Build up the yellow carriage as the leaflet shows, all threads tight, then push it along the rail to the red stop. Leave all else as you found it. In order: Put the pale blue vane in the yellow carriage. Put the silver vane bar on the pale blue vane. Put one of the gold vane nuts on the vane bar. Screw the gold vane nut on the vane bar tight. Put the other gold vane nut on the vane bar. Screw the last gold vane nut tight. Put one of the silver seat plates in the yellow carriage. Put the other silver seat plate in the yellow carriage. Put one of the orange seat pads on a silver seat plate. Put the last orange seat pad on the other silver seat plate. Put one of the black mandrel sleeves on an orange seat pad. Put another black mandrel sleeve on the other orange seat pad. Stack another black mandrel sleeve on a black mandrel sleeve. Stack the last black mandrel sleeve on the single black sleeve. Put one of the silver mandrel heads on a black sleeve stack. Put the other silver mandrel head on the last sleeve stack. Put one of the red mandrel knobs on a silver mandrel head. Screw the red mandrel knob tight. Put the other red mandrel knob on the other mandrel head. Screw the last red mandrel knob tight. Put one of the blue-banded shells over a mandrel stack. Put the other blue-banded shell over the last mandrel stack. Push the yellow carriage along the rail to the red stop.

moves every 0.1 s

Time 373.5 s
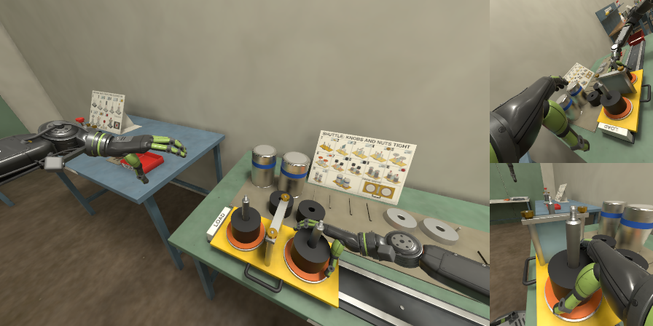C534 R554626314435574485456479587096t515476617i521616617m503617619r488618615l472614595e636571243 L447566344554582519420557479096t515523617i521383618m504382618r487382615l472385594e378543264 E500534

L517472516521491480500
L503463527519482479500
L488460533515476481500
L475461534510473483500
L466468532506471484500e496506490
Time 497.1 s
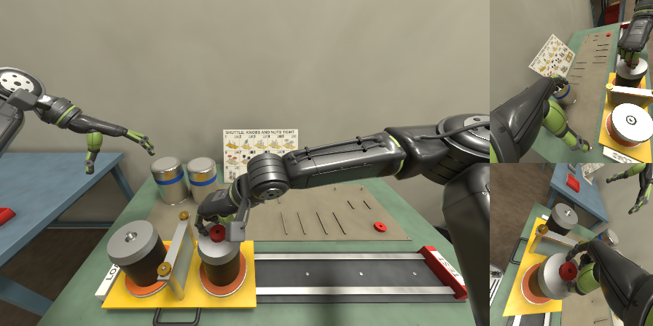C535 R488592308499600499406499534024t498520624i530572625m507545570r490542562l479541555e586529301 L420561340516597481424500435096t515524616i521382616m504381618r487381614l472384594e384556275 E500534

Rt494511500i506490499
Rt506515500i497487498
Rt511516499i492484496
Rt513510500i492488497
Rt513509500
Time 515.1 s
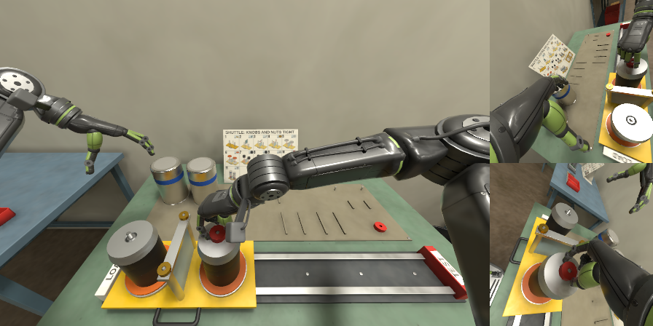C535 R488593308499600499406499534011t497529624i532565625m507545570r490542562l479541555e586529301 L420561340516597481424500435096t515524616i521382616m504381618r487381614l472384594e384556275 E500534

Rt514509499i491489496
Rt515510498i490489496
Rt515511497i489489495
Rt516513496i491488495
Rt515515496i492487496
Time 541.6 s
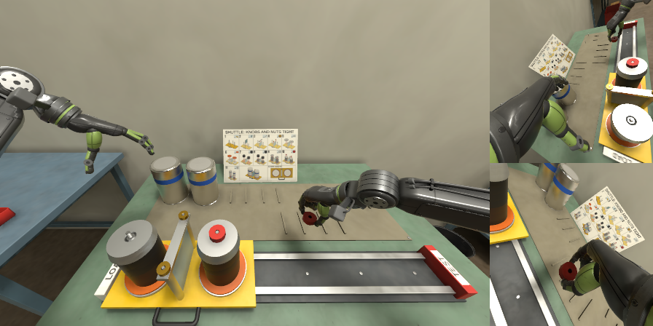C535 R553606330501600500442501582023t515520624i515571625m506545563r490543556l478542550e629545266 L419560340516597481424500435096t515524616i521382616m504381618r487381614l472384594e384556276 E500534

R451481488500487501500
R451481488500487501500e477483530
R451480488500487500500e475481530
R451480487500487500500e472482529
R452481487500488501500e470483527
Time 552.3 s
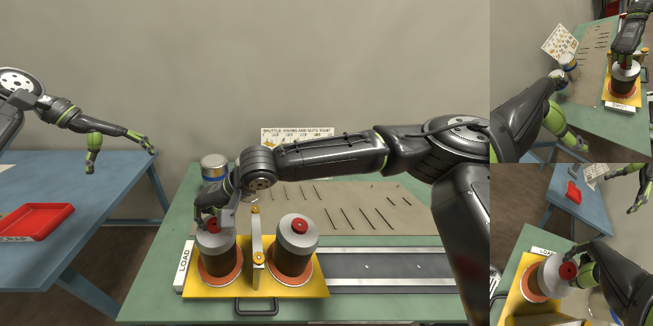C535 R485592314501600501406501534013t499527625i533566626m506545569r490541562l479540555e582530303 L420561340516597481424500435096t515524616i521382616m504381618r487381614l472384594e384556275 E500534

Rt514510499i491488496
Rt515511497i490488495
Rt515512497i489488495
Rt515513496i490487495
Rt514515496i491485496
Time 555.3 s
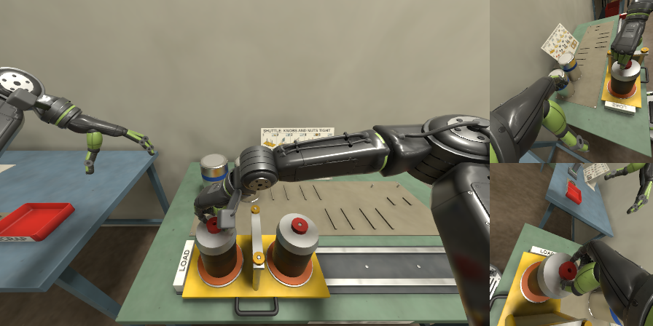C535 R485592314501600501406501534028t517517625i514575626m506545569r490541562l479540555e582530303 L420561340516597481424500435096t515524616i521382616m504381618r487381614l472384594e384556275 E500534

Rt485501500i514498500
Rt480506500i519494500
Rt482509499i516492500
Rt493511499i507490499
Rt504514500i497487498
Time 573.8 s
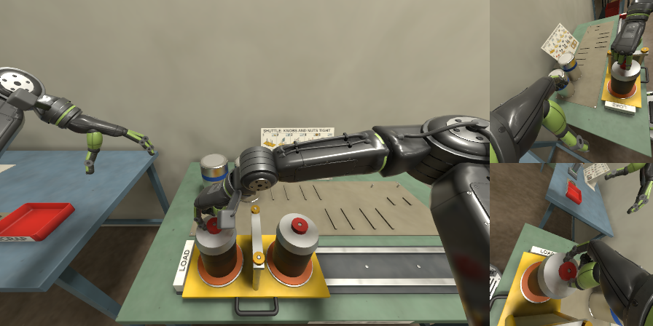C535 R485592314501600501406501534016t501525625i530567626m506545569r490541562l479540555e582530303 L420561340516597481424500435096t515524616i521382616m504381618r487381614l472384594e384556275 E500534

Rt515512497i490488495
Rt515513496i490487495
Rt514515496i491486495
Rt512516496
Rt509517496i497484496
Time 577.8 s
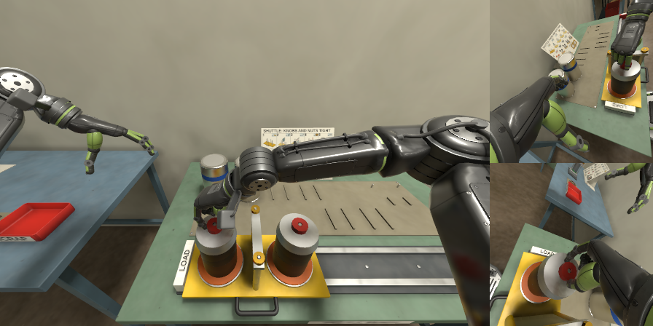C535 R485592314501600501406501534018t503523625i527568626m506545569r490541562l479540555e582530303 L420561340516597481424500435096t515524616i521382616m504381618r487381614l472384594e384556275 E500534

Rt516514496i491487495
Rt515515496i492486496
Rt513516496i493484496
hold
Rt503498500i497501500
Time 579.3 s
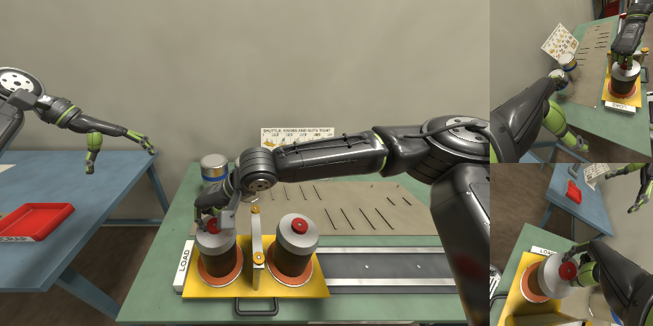C535 R485592314501600501406501534011t497529625i534564626m506545569r490541562l479540555e582530303 L420561340516597481424500435096t515524616i521382616m504381618r487381614l472384594e384556275 E500534

Ri491488496
Rt514509499i491488496
Rt514510498i490488496
Rt515511497i490488495
Rt515513496i490487495
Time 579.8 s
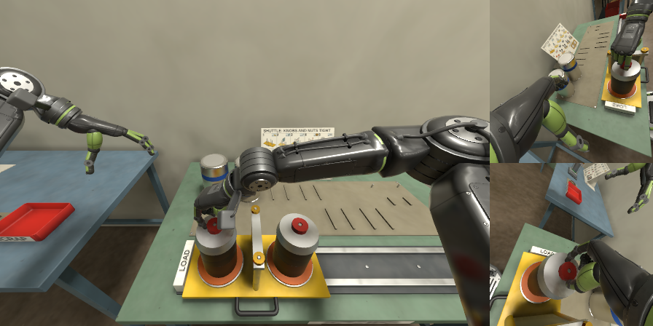C535 R485592314501600501406501534020t505523625i525569626m506545569r490541562l479540555e582530303 L420561340516597481424500435096t515524616i521382616m504381618r487381614l472384594e384556275 E500534

Rt515515496i492486495
Rt513516496i493485496
Rt511517496
Rt505499500i496501500
Rt502496500i498503500
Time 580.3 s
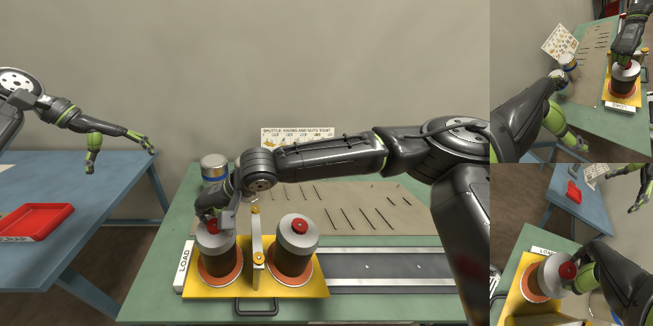C535 R485592314501600501406501534024t517520625i515573626m506545569r490541562l479540555e582530302 L420561340516597481424500435096t515524616i521382616m504381618r487381614l472384594e384556275 E500534

Rt501495500i499504500
Rt495497500i504503500
Rt486500500i512499500
Rt480506500i519494500
Rt481509499i518491499
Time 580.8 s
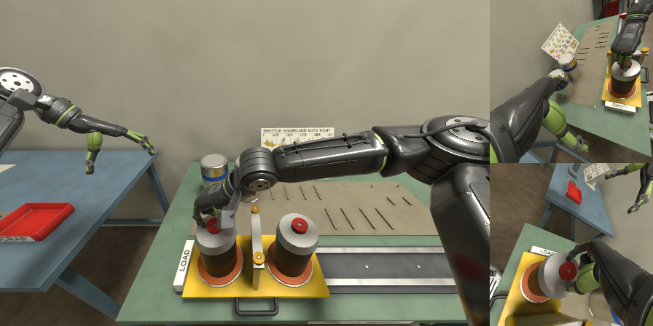C535 R485592314501600501406501534025t501519625i529573626m506545569r490541562l479540555e582530303 L420561340516597481424500435096t515524616i521382616m504381618r487381614l472384594e384556275 E500534

Rt491511499i509490499
Rt502513500i498488499
Rt510516500i492485497
Rt514511500i492487497
Ri492488497
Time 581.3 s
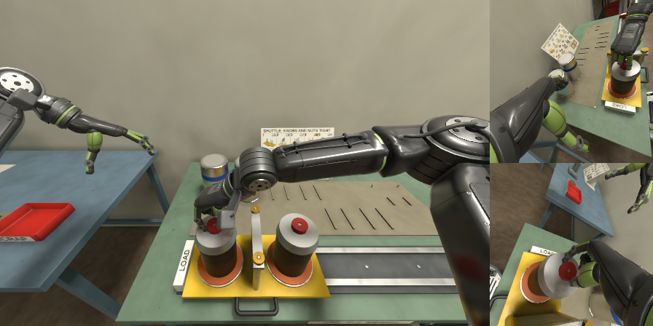C535 R485592314501600501406501534012t498528625i533565626m506545569r490541562l479540555e582530303 L420561340516597481424500435096t515524616i521382616m504381618r487381614l472384594e384556275 E500534

Rt514510499i492488496
Rt514510499i491488496
Rt515511497i490488495
Rt515512497i489488495
Rt516513496i490487495
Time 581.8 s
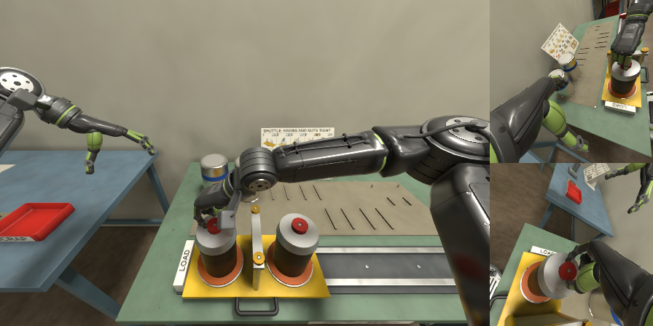C535 R485592314501600501406501534020t506522625i524570626m506545569r490541562l479540555e582530303 L420561340516597481424500435096t515524616i521382616m504381618r487381614l472384594e384556275 E500534

Rt515515496i492485496
Rt513516496i495484496
Rt506500500i495500500
Rt503498500i497502500
Rt501495500i498504500
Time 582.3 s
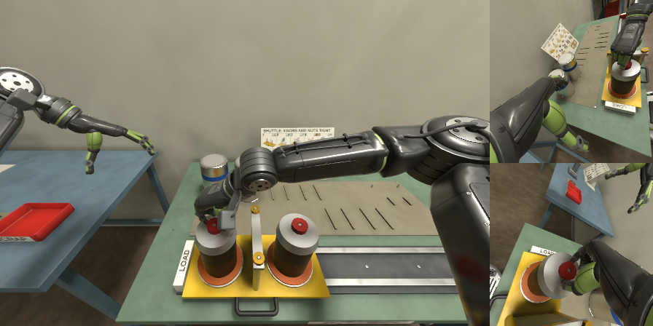C535 R485592314501600501406501534026t516519625i514574626m506545569r490541562l479540555e582530303 L420561340516597481424500435096t515524616i521382616m504381618r487381614l472384594e384556275 E500534

Rt499496500i502503500
Rt490499500i509501500
Rt483504500i517496500
Rt480508500i519492500
Rt486510499i513491499
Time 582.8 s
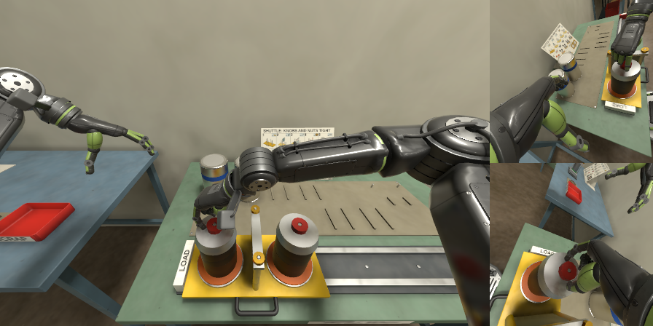C535 R485592314501600501406501534023t498521625i533571626m506545569r490541562l479540555e582530303 L420561340516597481424500435096t515524616i521382616m504381618r487381614l472384594e384556275 E500534

Rt497512500i503489499
Rt507515499i494485497
Rt512516499i491484496
Rt514510500i492487497
Ri492488497
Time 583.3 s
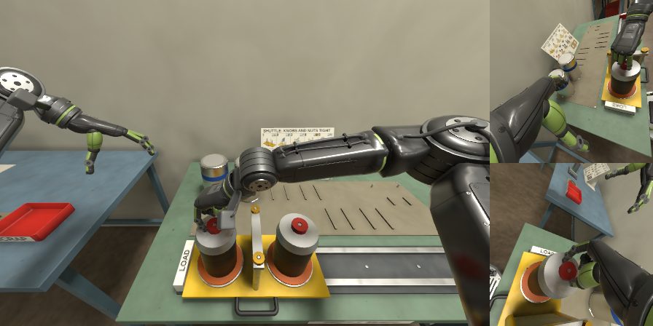C535 R485592314501600501406501534013t498527625i533565626m506545569r490541562l479540555e582530303 L420561340516597481424500435096t515524616i521382616m504381618r487381614l472384594e384556275 E500534

Rt514510499i490489496
Rt515511498i490488496
Rt515512497i489488495
Rt515513496i490487495
Rt515515496i491486495
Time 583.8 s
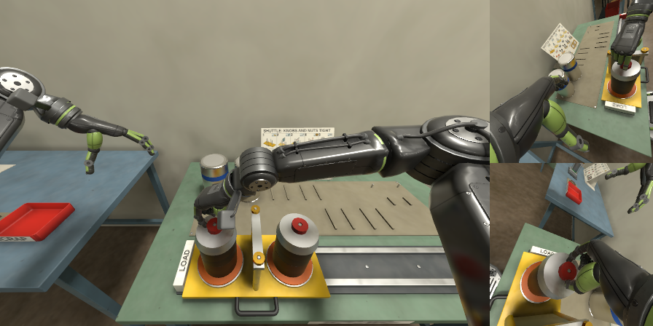C535 R485592314501600501406501534021t509522625i521571626m506545569r490541562l479540555e582530303 L420561340516597481424500435096t515524616i521382616m504381618r487381614l472384594e384556275 E500534

Rt513516496i494485496
Rt510517496i497484496
Rt503499500i497501500
Rt501495500i498504500
hold
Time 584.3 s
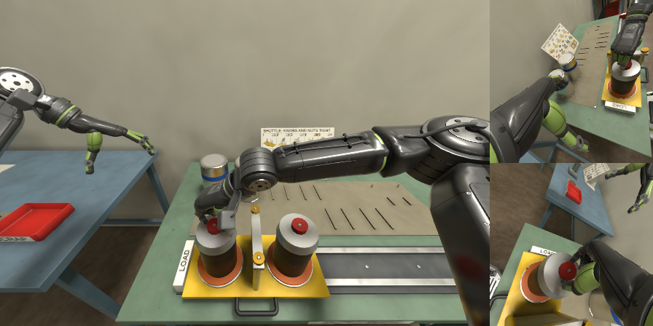C535 R485592314501600501406501534026t517518625i514575626m506545569r490541562l479540555e582530303 L420561340516597481424500435096t515524616i521382616m504381618r487381614l472384594e384556275 E500534

Rt494497500i506502500
Rt485501500i514498500
Rt479506500i519494500
Rt482509499i516492500
Rt493511499i507490499
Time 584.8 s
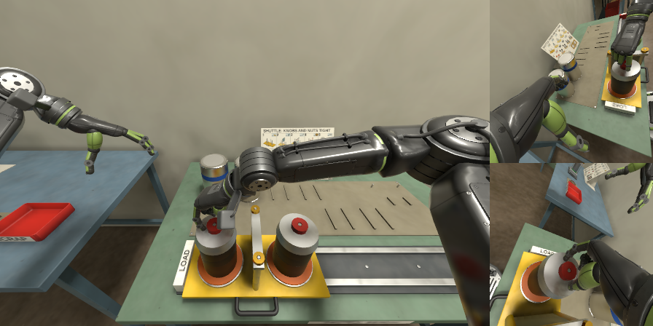C535 R485592314501600501406501534020t495522625i534569626m506545569r490541562l479540555e582530303 L420561340516597481424500435096t515524616i521382616m504381618r487381614l472384594e384556275 E500534

Rt505515500i498487498
Rt511516499i491484496
Rt514511500i492487497
Ri492488497
Rt514509499i492488496
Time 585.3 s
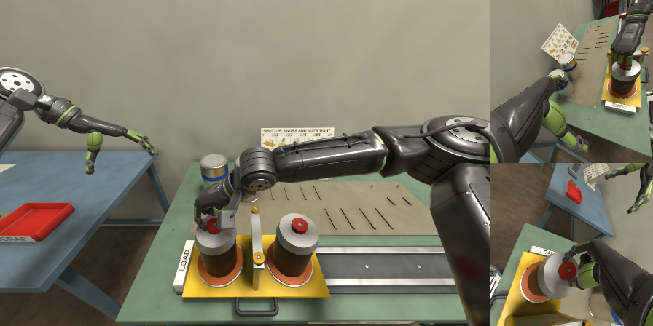C535 R485592314501600501406501534013t499527625i533565626m506545569r490541562l479540555e582530303 L420561340516597481424500435096t515524616i521382616m504381618r487381614l472384594e384556275 E500534

Rt514510498i491488496
Rt515511497i490488495
Rt515512497i489488496
Rt515514497i490487496
Rt514515496i492485496
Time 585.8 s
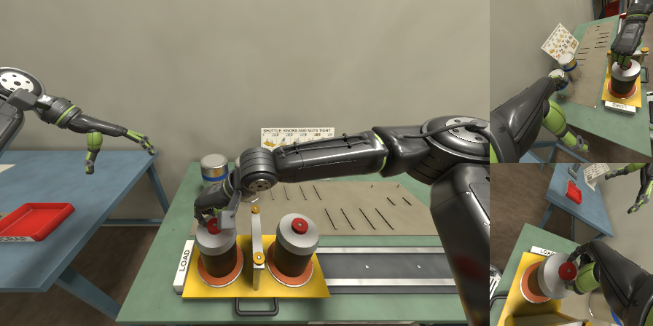C535 R485592314501600501406501534022t510521625i520571626m506545569r490541562l479540555e582530303 L420561340516597481424500435096t515524616i521382616m504381618r487381614l472384594e384556275 E500534

Rt512517496i495484496
Rt505500500i496500500
Rt503497500i498503500
Rt501495500i499504500
Rt497497499i503503499
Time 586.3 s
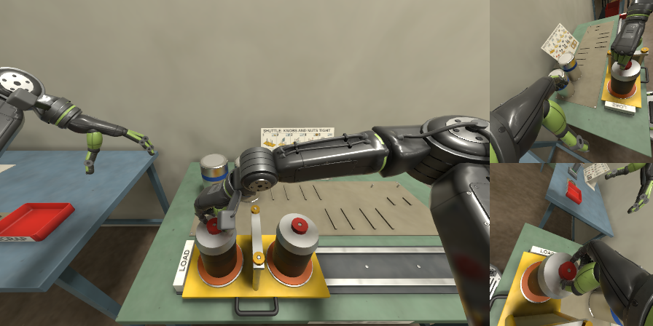C535 R485592314501600501406501534028t517517625i514575626m506545569r490541562l479540555e582530303 L420561340516597481424500435096t515524616i521382616m504381618r487381614l472384594e384556275 E500534

Rt488499500i511500500
Rt481505500i518496500
Rt480508500i518492500
Rt488510499i511490499
Rt500513500i501488499
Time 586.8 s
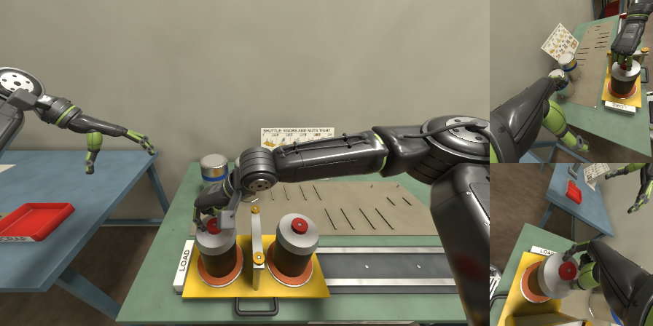C535 R485592314501600501406501534017t495525624i535567625m506545569r490541562l479540555e582530303 L420561340516597481424500435096t515524616i521382616m504381618r487381614l472384594e384556275 E500534

Rt509516500i493485497
Rt512516499i491485496
Rt513510500i492488497
Rt514509499i492488496
Rt515509499i491488496
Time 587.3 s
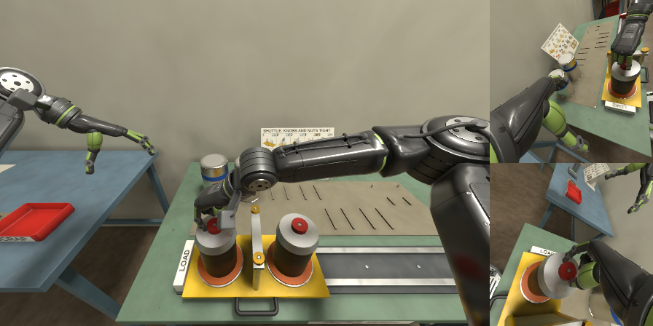C535 R485592314501600501406501534014t499527625i532566626m506545569r490541562l479540555e582530303 L420561340516597481424500435096t515524616i521382616m504381618r487381614l472384594e384556275 E500534

Rt515510498i490488496
Rt515512497i489488495
Rt516513496i490487495
Rt515515496i491486495
Rt513516496i494484496
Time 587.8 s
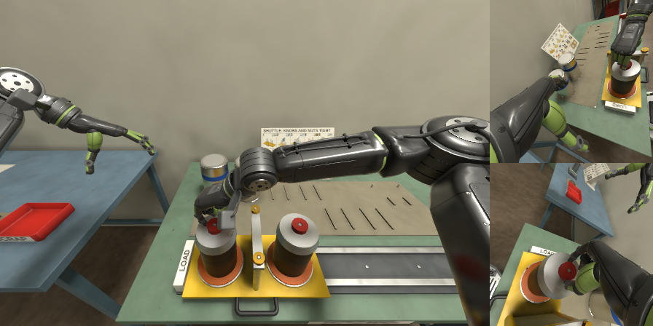C535 R485592314501600501406501534023t512521625i518572626m506545569r490541562l479540555e582530303 L420561340516597481424500435096t515524616i521382616m504381618r487381614l472384594e384556275 E500534

hold
R501499498t503498500i497501500
Rt501495500i498504500
Rt499495500i500504500
Rt493498500i508502500
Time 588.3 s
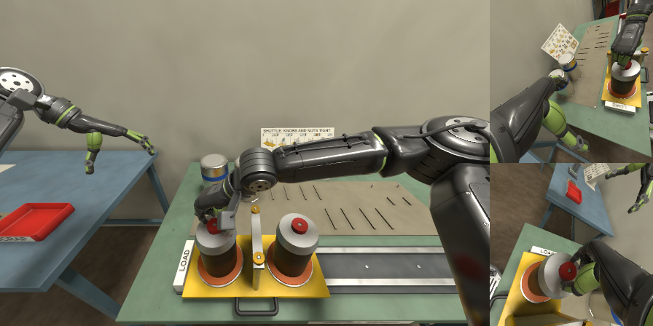C535 R485592314501600501406501534029t516517625i514576626m506545569r490541562l479540555e582530303 L420561340516597481424500435096t515524616i521382616m504381618r487381614l472384594e384556275 E500534

Rt484502500i516497500
Rt480508500i520493500
Rt484510500i514491500
Rt495512500i505489499
Rt506515500i495486498
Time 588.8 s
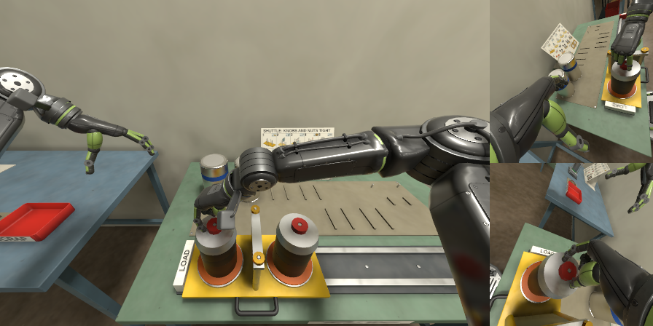C535 R485592314501600501406501534014t495527625i535565626m506545569r490541562l479540555e582530303 L420561340516597481424500435096t515524616i521382616m504381618r487381614l472384594e384556275 E500534

Rt511516499i491484496
Rt514511500i492487497
Ri492488496
Rt515509499i491488496
Rt515510498i490488495
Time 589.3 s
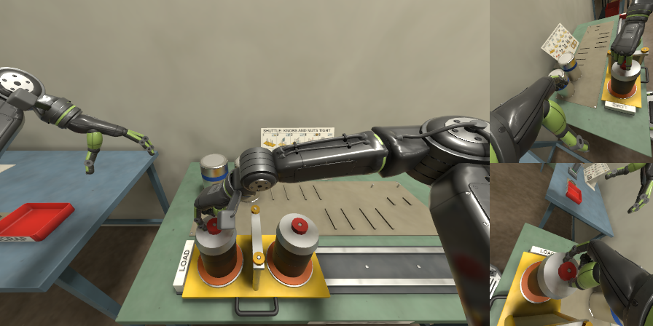C535 R485592314501600501406501534015t500526625i531566626m506545569r490541562l479540555e582530303 L420561340516597481424500435096t515524616i521382616m504381618r487381614l472384594e384556275 E500534

Rt516511497i490488495
Rt516513497i490488496
Rt515514496i491487496
Rt513516496i492485496
Rt512517496
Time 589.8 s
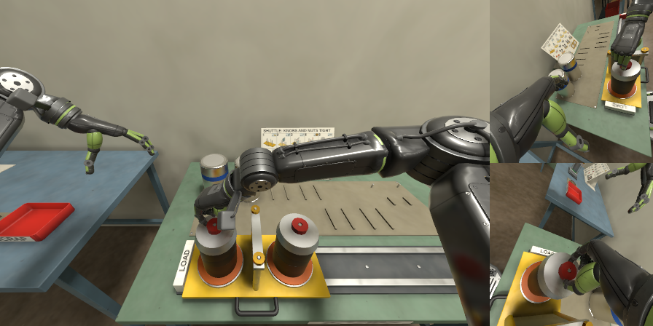C535 R485593314501600501406501534022t512521625i517571626m506545569r490541562l479540555e582530303 L420561340516597481424500435096t515524616i521382616m504381618r487381614l472384594e384556275 E500534

Rt506499500i496501500
Rt504496500i498504500
Rt503495500i499504500
Rt496497500i504503500
Rt487500500i512499500
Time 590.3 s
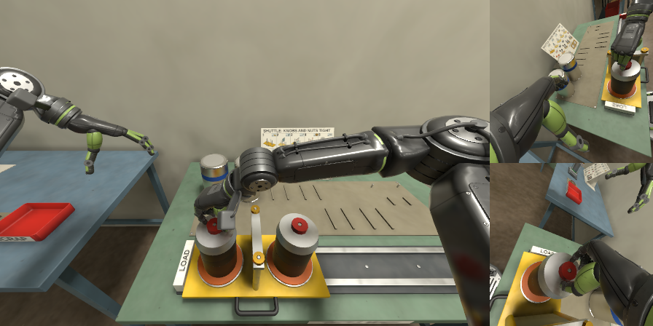C535 R485592314501600501406501534029t515516625i517576626m506545569r490541562l479540555e582530303 L420561340516597481424500435096t515524616i521382616m504381618r487381614l472384594e384556275 E500534

Rt480506500i518494500
Rt481509499i517491499
Rt490511499i509490499
Rt502513500i499488499
Rt510516500i492485497
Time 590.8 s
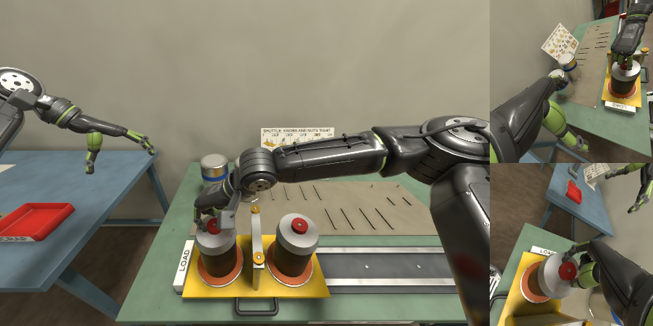C535 R485592314501600501406501534012t496528625i534565626m506545569r490541562l479540555e582530303 L420561340516597481424500435096t515524616i521382616m504381618r487381614l472384594e384556275 E500534

Rt514511501i492487497
Rt514510500i492488496
Ri492488496
Rt515510499i491489496
Rt517510498i490489496
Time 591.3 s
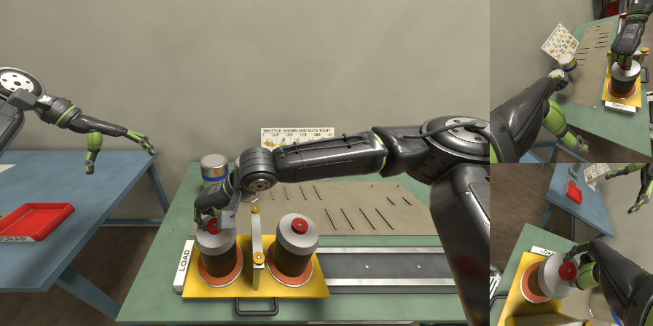C535 R485592314501600501406501534014t499527625i530566626m506545569r490541562l479540555e582530303 L420561340516597481424500435096t515524616i521382616m504381618r487381614l472384594e384556275 E500534

Rt518510497i489488495
R502499499500501500500t518512497i489487496
Rt518513497i491486496
Rt517515497i493485496
Rt512515497i496485496
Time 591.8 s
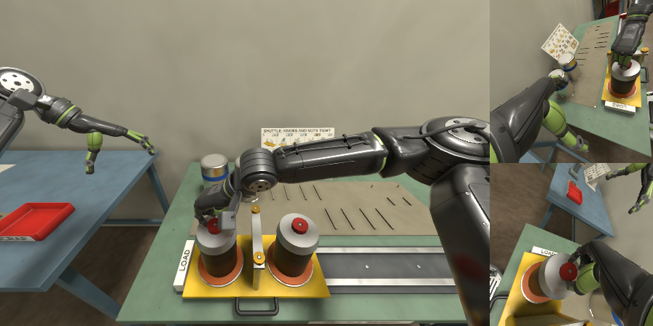C535 R485593314501600501406501533021t506522624i518571626m506545569r490541562l479540555e583530303 L420561340516597481424500435096t515524616i521382616m504381618r487381614l472384594e384556275 E500534

Rt511509499i497491498
Rt511499500i497500499
Rt512494501i497505500
Rt509495501
Rt503497500
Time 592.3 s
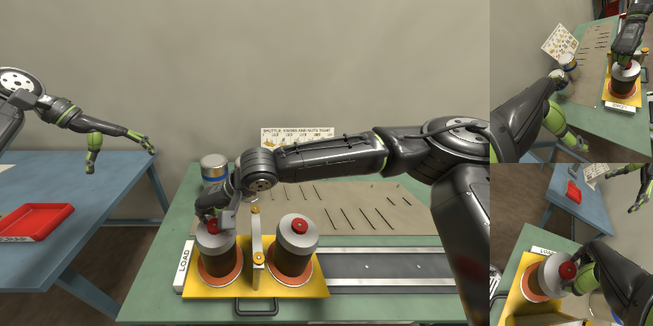C535 R485592314501600501406501534029t517517625i514576626m506545569r490541562l479540555e582530303 L420561340516597481424500435096t515524616i521382616m504381618r487381614l472384594e384556275 E500534

Rt499499500i501501500
R500499499t498499500
Rt500500501i499500500
Rt499500500i500501500m500499503r500500502l500499501
Rm500499504l500498503
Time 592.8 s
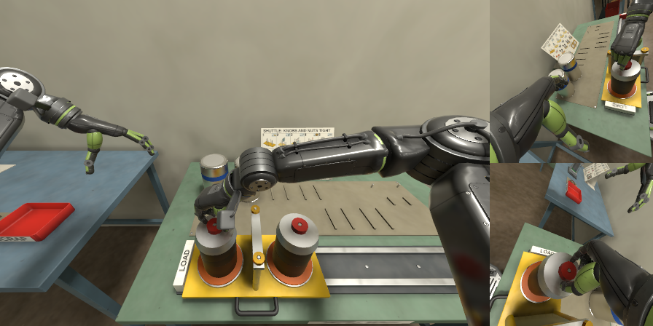C535 R485592314501600501406501534030t516516625i514577626m506545571r490541563l479540556e582530303 L420561340516597481424500435096t515524616i521382616m504381618r487381614l472384594e384556275 E500534

Rt499502499i501499500m500500502
R501499499500504501500t499500499i500501499m500500502r500500502l500499502
R501499499500509501500i500501500l500500502
R501499498500512501500r500499501
R501499498500513501500t500499500m500499501r500499501
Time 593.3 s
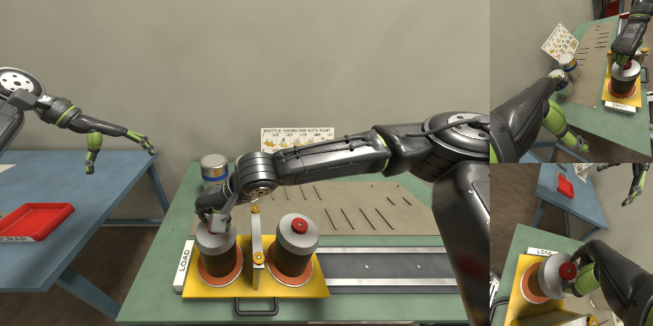C535 R485592314500600500412500547030t515516624i515578626m506544573r490541565l478538559e582528302 L420561340516597481424500435096t515524616i521382616m504381618r487381614l472384594e384556275 E500534

R501500499500509501500
R501500499500504500500
hold
hold
Rt500507500i500492499
Rt500512500i500487499
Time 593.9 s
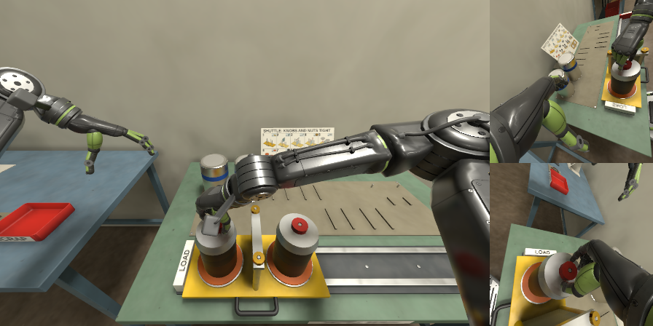C535 R485593314500600500415500552028t515517624i515577626m506543574r490540566l478539560e581528302 L420561340516597481424500435096t515524616i521382616m504381618r487381614l472384594e384556275 E500534

Ri500487500
Rt501500500i500498500
Rt502514496i503485496m500500498r500500499l501501498
Rt503528491i504472490m500500497r500500497
R501499499t504536487i506465486l501500497
